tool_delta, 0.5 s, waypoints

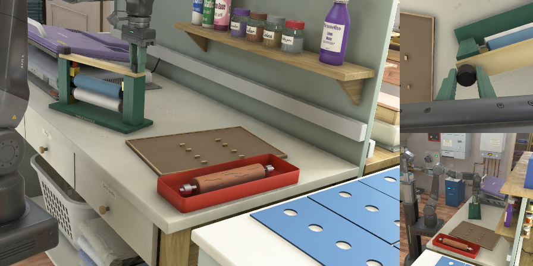R -161 371 1518, 0 100 0, -68 0 73, 30. Camera 570, 3 35 94, 100 -7 0

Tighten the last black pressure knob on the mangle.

R499501500500500628470
